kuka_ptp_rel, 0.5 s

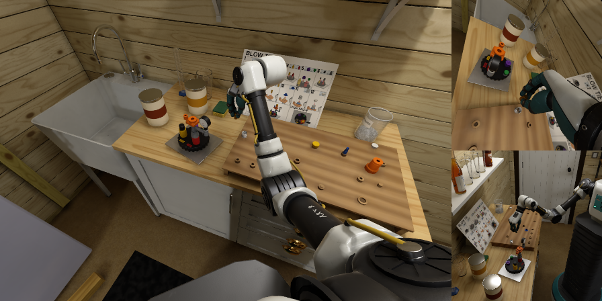R joints 41 12 93 22 -98 -11, 590 -273 1102, 0 0 -100, 96 28 0, 3, tips 14 39 124, 24 56 126, 6 57 125, -10 43 56, -22 42 51. Torso joints 447. Base. Head -21 48. Camera 66 -31 1548, 62 -24 -75, -36 -93 0

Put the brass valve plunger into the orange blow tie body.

PTP_REL {A1 9.65, A2 -6.21, A3 -11.89, A4 5.43, A5 -2.67, A6 -15.39}
GRIP(0.0)
SET_index({index_x -0.1, index_y -1.7, index_z -1.2})
